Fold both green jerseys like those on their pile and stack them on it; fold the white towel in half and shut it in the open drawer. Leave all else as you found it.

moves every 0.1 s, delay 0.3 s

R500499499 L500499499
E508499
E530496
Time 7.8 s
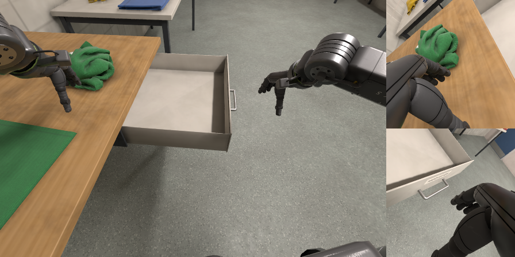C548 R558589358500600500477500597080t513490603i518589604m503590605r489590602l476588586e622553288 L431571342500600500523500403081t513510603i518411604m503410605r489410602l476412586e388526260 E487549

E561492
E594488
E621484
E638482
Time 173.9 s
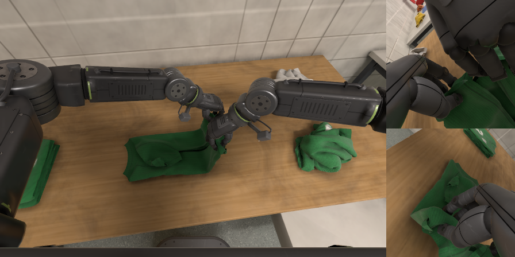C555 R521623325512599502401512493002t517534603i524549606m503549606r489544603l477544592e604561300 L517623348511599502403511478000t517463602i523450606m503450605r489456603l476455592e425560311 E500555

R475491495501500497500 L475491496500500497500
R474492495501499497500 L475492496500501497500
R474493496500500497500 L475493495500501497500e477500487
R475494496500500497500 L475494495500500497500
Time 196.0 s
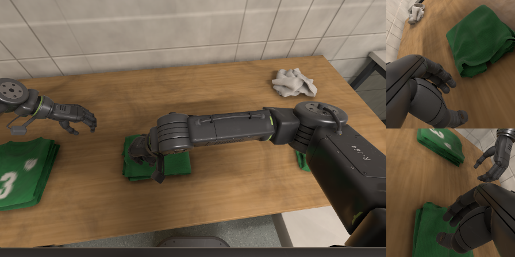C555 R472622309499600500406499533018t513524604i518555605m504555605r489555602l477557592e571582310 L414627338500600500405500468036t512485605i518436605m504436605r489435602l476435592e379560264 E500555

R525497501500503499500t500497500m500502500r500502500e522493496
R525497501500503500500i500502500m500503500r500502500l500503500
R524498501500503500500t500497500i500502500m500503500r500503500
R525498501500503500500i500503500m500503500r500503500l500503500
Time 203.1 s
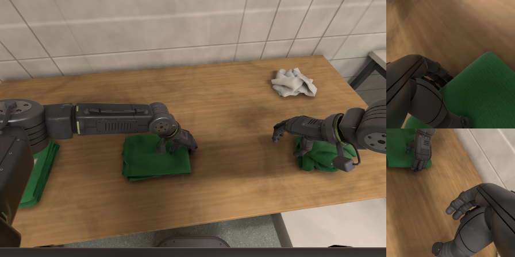C555 R564608314500600499433500575044t512511604i518568605m503568605r489568602l477570592e633553247 L492653333475597496404475485046t513487605i517428605m503428605r489428602l477430593e417576305 E500555

L497500498t498525502m500497501
L497500498500500502500t499508500i500499500m500501500r500502500l499499499
L497500499t500499500l499498499
L497500499500500502500t501494500i501503500m500503500r500503500l499497498
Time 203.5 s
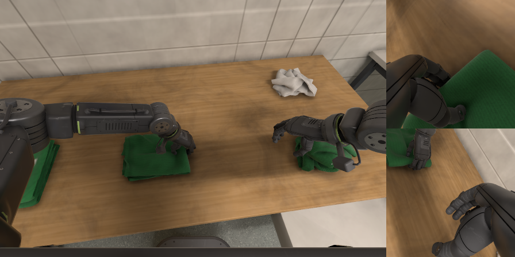C555 R564608314500600500433500575044t512511604i518568605m503568605r489568602l477570592e633553247 L491653333473596496405473486044t512488604i517432605m503431605r489430602l478432593e418576305 E500555

L497501499t501494500i500503500m500501500r500504500l499499498
L497501499500500502500t501482497i500510499m500505499r500506500l499504498
L497501499t502471493i500516497m500508498r500506500l500506498
L496500499500500502500t503468490i500518496m500511498r500506500l500506499
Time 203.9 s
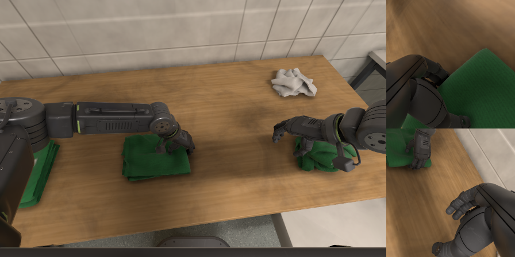C555 R564608314500600500433500575044t512511604i518568605m503568605r489568602l477570592e633553247 L490653332471596496405471486045t512490604i518433605m503433605r489433602l477432594e418575306 E500555

Lt502478493i500514497m500510499r500507500l500506500
L497500498t501491498i500508499m500507500r500507500l500507500
L497500498500500501500t500500501i499505500r500507500l500507500
L497501498499500502500t500501501i499504500l500504500
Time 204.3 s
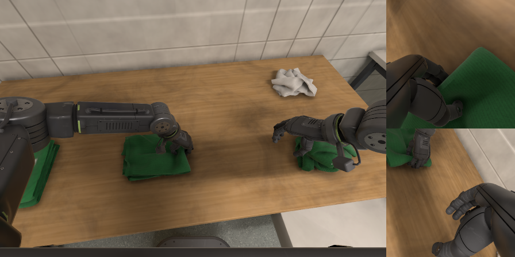C555 R564608314500600500433500575044t512511604i518568605m503568605r489568602l477570592e633553247 L489653332469595495406469486008t514465599i518447603m503442603r489440603l477438592e418575306 E500555

L497501499t499506502i500500501m500498501r500500499l500499500
L497501499500500502500t499510503i500496501m500497501r500497499l500496500
Lt499511503i501495501m500496501r500496500
L497500499500500502500i500497501m500499501r500499500l500499500
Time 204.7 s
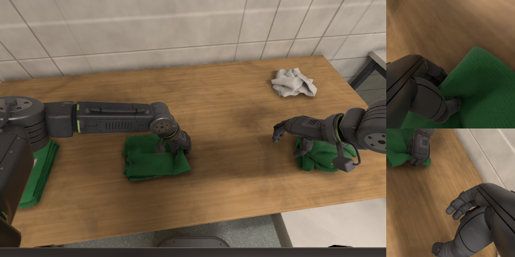C555 R564608314500600500433500575044t512511604i518568605m503568605r489568602l477570592e633553247 L489653332467594495407467486007t514467601i517448604m503447604r489447603l477445592e418575306 E500555

L497500499t500506502
L497500499t500500501m500499500r500504500l500504500
L497501499500500501500t501488497i500505498m500502499r500505500l500505500
L496501499500500502500t502476492i500511496m500505498r500505500l500505500
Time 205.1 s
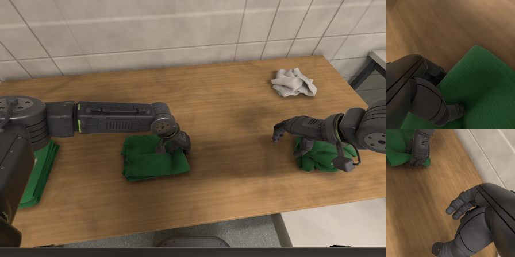C555 R564608314500600500433500575044t512511604i518568605m503568605r489568602l477570592e633553247 L488653332465594495407465486021t513477604i518444605m503443605r489443602l477442592e418575306 E500555

Lt504469486i499516494m500509497
L497500498500500502500
L497501498t503479489r501502500l500501500
L498501499500500502500i500514496m500504499l500502500
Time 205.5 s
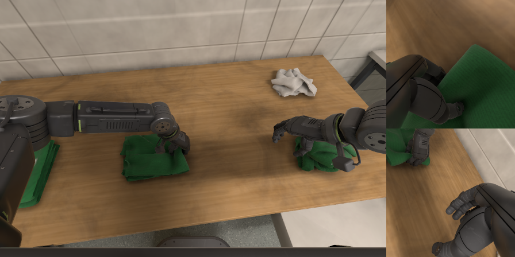C555 R564608314500600500433500575044t512511604i518568605m503568605r489568602l477570592e633553247 L487654332464593494408463486007t513467602i518449604m503447604r489448602l477447592e419575306 E500555

Lt504479489i500515495m500505499r500502500
L499500499500500502500t504478489r500503500l500502500
Lt504477488i500516494m501506498r500503500l500502500
L499500499499500501500r500503500l500502500
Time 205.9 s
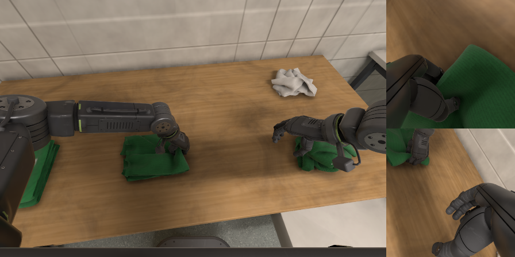C555 R564608314500600500433500575044t512511604i518568605m503568605r489568602l477570592e633553247 L486654332462592494409462486003t512465601i517448604m503449603r490449602l477448592e419574306 E500555

L499500499499500501500i500517494l500502500
Lm500506498
L499500499500500501500
Lt504476487m500506498r500502500l500501500
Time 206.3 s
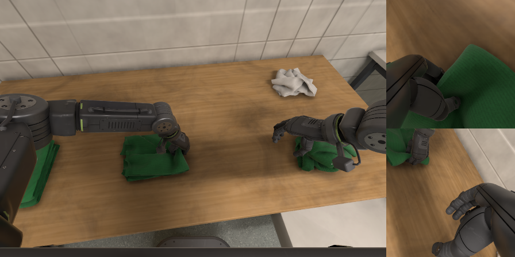C555 R564608314500600500433500575044t512511604i518568605m503568605r489568602l477570592e633553247 L486654332461592494409460486003t513464602i517448605m504450604r489452603l477450592e419574307 E500555

Li500517494
Lm500506498
Li500518493m500507497l500501500
Lt504475486r500502499
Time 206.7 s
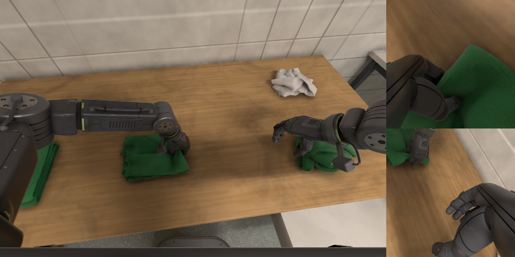C555 R564608314500600500433500575044t512511604i518568605m503568605r489568602l477570592e633553247 L486654332459591493410459487003t513465602i517449605m504451604r489453603l477452592e420574307 E500555

Lt503474486l500501500
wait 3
L499498499e500496501
L498495499501500499500
L498490499501500498500
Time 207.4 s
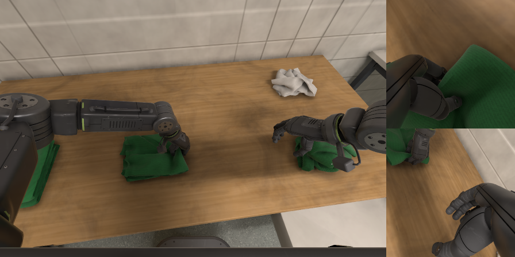C555 R564608314500600500433500575044t512511604i518568605m503568605r489568602l477570592e633553247 L486654332459591494410459486002t514465603i520449605m503452604r489454602l477453592e420574307 E500555

L498487498501500497500
L498483498500500497500m501507497
L497482499500500496500
L496481499501500496500
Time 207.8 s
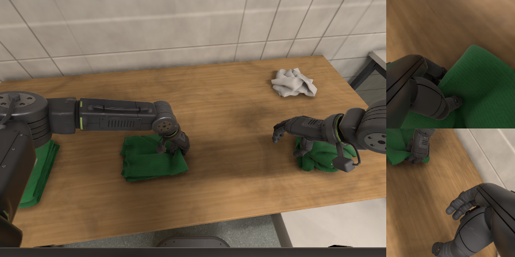C555 R564608314500600500433500575044t512511604i518568605m503568605r489568602l477570592e633553247 L486652332461592494409460486002t514465603i521449605m503452604r489454602l477453592e418572307 E500555

L495482498501500496500
L495482498501500496500i496518493
L494482498500500496500
L493482499500500496500
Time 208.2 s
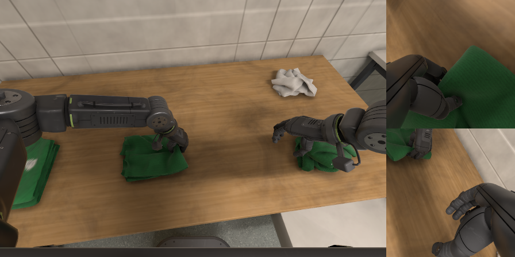C555 R564608314500600500433500575044t512511604i518568605m503568605r489568602l477570592e633553247 L485646332465593495408464486002t514465603i521449605m504452604r489455602l477453592e414570305 E500555

L492482499500500496500t503474486i498519492r500501500l500501500
L491482498500500496500
L490483498501500496500
L490484497t502473485
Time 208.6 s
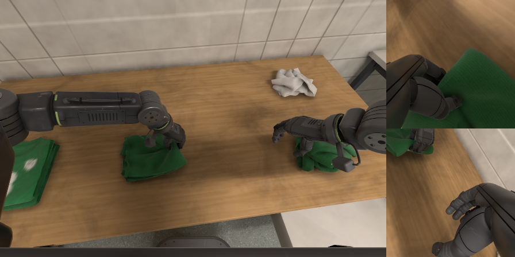C555 R564608314500600500433500575044t512511604i518568605m503568605r489568602l477570592e633553247 L484641331469595496406468486002t514465603i518449606m504452604r489455602l477453592e411568304 E500555

L491486498500500497500r500501500
L492488498500500497500e492493495
L494492498m500508497
L496495498
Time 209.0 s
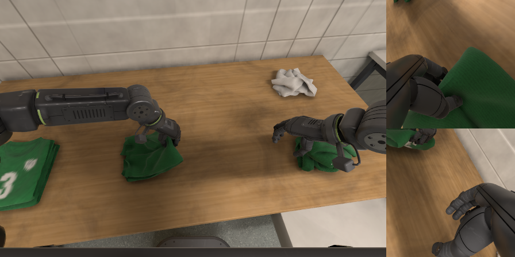C555 R564608314500600500433500575044t512511604i518568605m503568605r489568602l477570592e633553247 L481634331473596497405473485002t515465603i522449606m504452604r489455602l477454592e405565300 E500555

hold
Ll500501500
L499499499i495519492
hold
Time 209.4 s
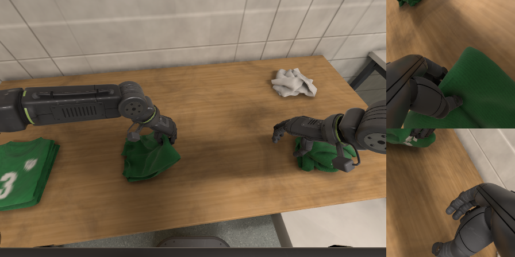C555 R564608314500600500433500575044t512511604i518568605m503568605r489568602l477570592e633553247 L479632331476597497404476485002t515465603i522449606m504452605r489456602l477454592e403563299 E500555

hold
Lr501501500
Li492516493
L498500499t504473485
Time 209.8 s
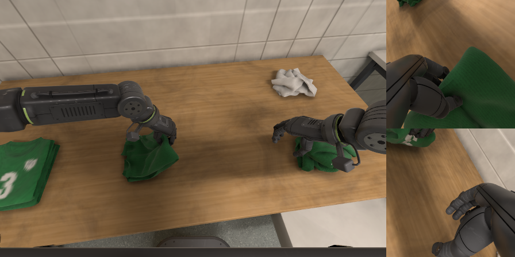C555 R564608314500600500433500575044t512511604i518568605m503568605r489568602l477570592e633553247 L479632330476597496404475485000t513464603i524452605m504452605r489456602l477455592e403563299 E500555

hold
Li498519492
hold
Lm500509496
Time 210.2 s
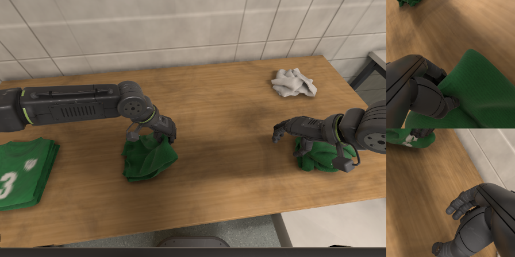C555 R564608314500600500433500575044t512511604i518568605m503568605r489568602l477570592e633553247 L478632330476597496404475485000t510464603i516450606m503452605r490456603l477455592e403563299 E500555

Lr500502500l500501500
Lt505473485
hold
hold
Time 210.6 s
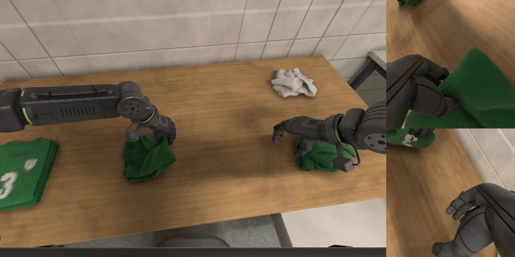C555 R564608314500600500433500575044t512511604i518568605m503568605r489568602l477570592e633553247 L478632330476597496404475485000t512464603i523452605m503452605r490456603l477456592e402563299 E500555

Lm501509496r500501499
hold
L499498499
L497496499500500499500
L495492499500500498500
L492489498
L489486498501500498500
L488483498501500497500
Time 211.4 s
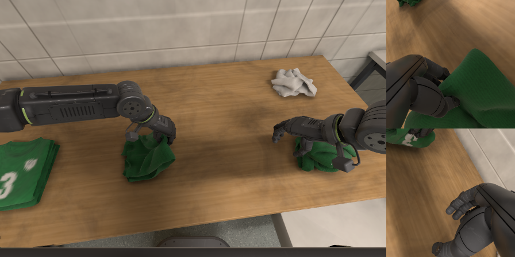C555 R564608314500600500433500575044t512511604i518568605m503568605r489568602l477570592e633553247 L478631330476597496404476485000t512463603i523452605m503452605r490457602l477456592e402563298 E500555

L487482497500500497500
L486482498500500497500
L485482497500501497500
L485482498500500496500
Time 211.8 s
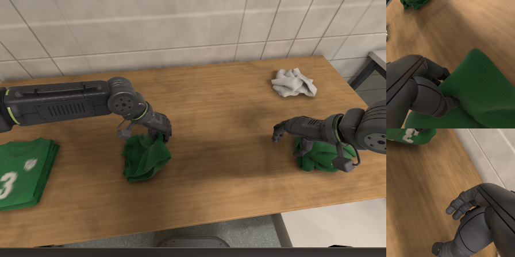C555 R564608314500600500433500575044t512511604i518568605m503568605r489568602l477570592e633553247 L475626330479598497403479485000t512463603i523452605m503452605r490457602l477456592e397561294 E500555

L485482498500500496500
L485483497500500497500
L484484497501500497500
L484484497501500497500
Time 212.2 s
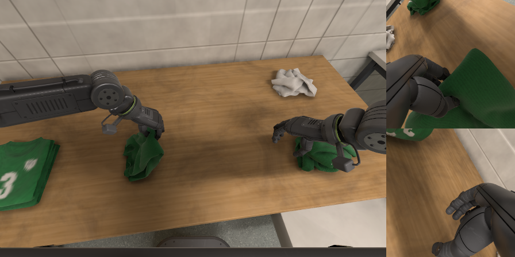C555 R564608314500600500433500575044t512511604i518568605m503568605r489568602l477570592e633553247 L470620330483599497403483485000t512463603i523452605m503452605r490457602l477456592e392559289 E500555

L483484497500500497500
L483484497500500497500
L483485497500500496500
L482486497501500496500
